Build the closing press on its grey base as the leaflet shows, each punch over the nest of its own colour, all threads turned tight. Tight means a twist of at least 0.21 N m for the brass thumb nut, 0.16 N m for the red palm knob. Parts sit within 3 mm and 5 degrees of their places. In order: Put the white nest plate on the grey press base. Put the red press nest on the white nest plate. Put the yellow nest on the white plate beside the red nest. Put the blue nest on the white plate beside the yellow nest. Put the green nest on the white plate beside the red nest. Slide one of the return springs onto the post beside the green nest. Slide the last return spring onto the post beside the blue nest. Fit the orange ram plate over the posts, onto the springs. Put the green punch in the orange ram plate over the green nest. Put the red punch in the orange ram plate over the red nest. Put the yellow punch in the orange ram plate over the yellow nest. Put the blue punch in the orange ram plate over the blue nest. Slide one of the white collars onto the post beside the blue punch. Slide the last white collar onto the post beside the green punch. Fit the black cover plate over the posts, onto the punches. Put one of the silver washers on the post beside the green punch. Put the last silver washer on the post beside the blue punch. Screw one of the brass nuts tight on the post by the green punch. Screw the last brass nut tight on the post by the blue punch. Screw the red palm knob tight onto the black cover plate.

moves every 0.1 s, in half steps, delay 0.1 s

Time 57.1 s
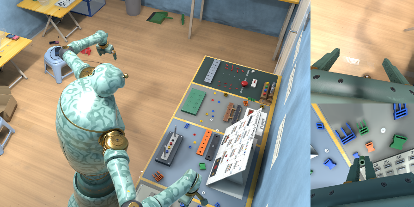C547 R537844414500600500445500417014e478778373 L412848693509597524593500463110e363787622

R488498597500464500500
R490500598502462501500
R488502597502462501500
R489502595500464500500
R488502597500464500500
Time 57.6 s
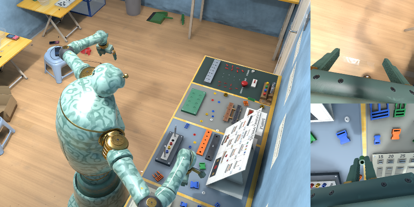C547 R533845441500600500477500403014e494782380 L412849693509597524593500463110e363787622

R488504597502464501500
R489504595502464501500
R489506595500462500500
R488508597500462500500
R486508597500464500500e558516582
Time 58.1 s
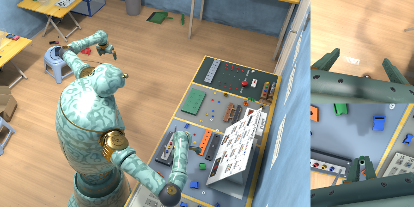C547 R529846470500600499516499401014e513790397 L412849693509597524593500463110e363787622

R488508597501464498500e552514586
R488510597503462499500
R488512597502462501500
R488514597500464500500
R489516595500464500500
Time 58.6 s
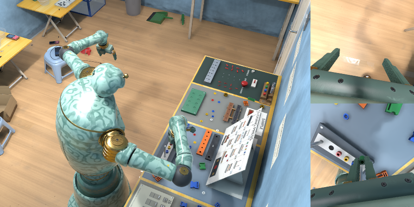C547 R526849497500600499550499413014e527795422 L412849693509597524593500463110e363787622

R488520591502466501500
R489524580503468499500
R492524558503478499500
R496520533503486499500
R499512513
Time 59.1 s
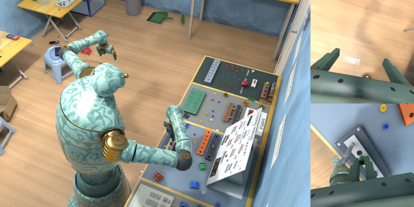C547 R523855518500600499571500430014e530801445 L412849693509597524593500463110e363787622

hold
R500500500
hold
hold
R501504498
R502508501
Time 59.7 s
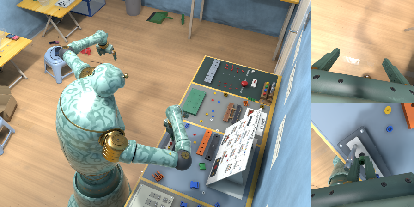C547 R523857519500600500573500431014e529803447 L412849693509597524593500463110e363787622

R502510501
R500508500
R500508500
R500510500
R500510500
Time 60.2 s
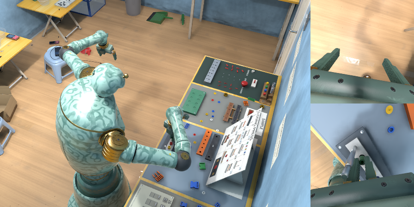C547 R523859519500600500572500431014e529804447 L412849693509597524593500463110e363787622

R500508500
R500508500
R498510499
R498510499
R500508500
